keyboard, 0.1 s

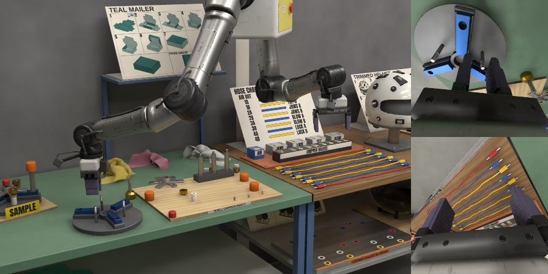R 422 451 1874, 6 100 3, -100 5 5, 94. L -354 578 1640, 1 100 -1, 1 1 100, 26. Base. Camera 672, 0 25 97, 100 2 0

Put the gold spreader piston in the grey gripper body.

L> d12 r2 w23
